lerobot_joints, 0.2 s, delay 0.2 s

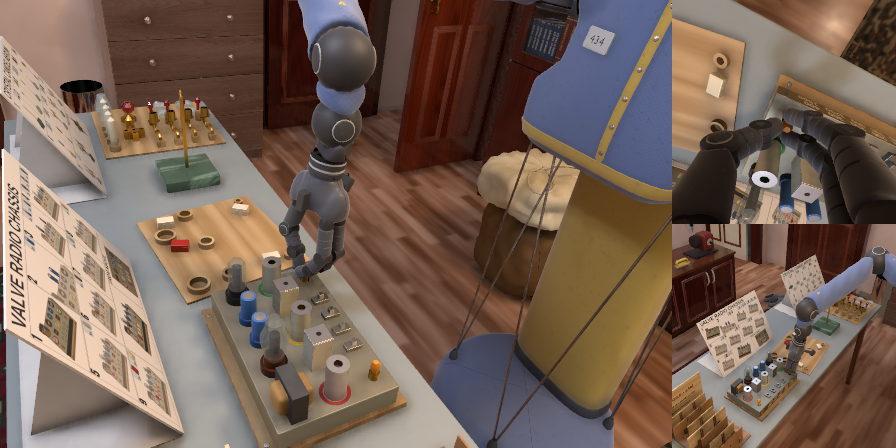R joints 97 23 -109 103 -71 -6 58, 766 -33 85, 15 0 -99, -36 93 -6, 0, tips 0 -13 177, 15 9 177, -15 7 177. Torso joints 711. Base. Camera 1089 617 651, -42 -72 -55, -89 46 8
{"j1.pos": 97.0, "j2.pos": 23.1, "j3.pos": -109.1, "j4.pos": 103.2, "j5.pos": -71.2, "j6.pos": -6.4, "j7.pos": 58.1, "grip.pos": 0, "thumb_x.pos": 0.0, "thumb_y.pos": -12.6, "thumb_z.pos": 176.6, "index_x.pos": 15.2, "index_y.pos": 8.9, "index_z.pos": 176.5, "middle_x.pos": -15.2, "middle_y.pos": 6.7, "middle_z.pos": 177.0, "t1.pos": 711.1, "forward.pos": 0.0, "left.pos": 0.0, "turn_left.pos": 0.0}

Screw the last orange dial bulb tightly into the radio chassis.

{"j1.pos": 92.8, "j2.pos": 23.9, "j3.pos": -104.9, "j4.pos": 102.6, "j5.pos": -74.3, "j6.pos": -9.2, "j7.pos": 100.6, "grip.pos": 0, "thumb_x.pos": 0.0, "thumb_y.pos": -5.2, "thumb_z.pos": 173.2, "index_x.pos": 15.2, "index_y.pos": 5.1, "index_z.pos": 175.3, "middle_x.pos": -15.2, "middle_y.pos": 3.8, "middle_z.pos": 175.6, "t1.pos": 724.4, "forward.pos": 0.0, "left.pos": 0.0, "turn_left.pos": 0.0}
